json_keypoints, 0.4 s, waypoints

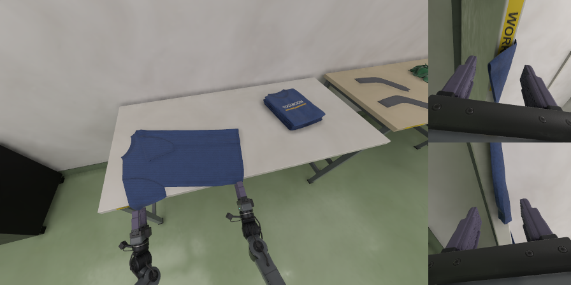R 487 -128 784, 97 20 16, -16 -3 99, 60. L 361 360 769, 92 18 36, -35 -6 93, 67. Base. Head 0 54. Camera 233 0 1522, 58 0 -81, 0 -100 0
{"right": {"points": [371.0, -152.0, 764.2, 493.4, -127.1, 744.5, 480.4, -129.3, 823.4]}, "left": {"points": [251.0, 338.5, 726.7, 345.9, 356.8, 810.2, 376.4, 362.3, 728.7]}, "base": [0.0, 0.0, 0.000], "head": [0.001, 0.949]}

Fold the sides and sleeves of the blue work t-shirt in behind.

{"right": {"points": [375.8, -150.8, 765.0, 498.1, -124.7, 745.7, 484.9, -127.3, 824.5]}, "left": {"points": [256.5, 338.2, 726.3, 349.7, 357.1, 811.6, 381.7, 363.0, 730.6]}}
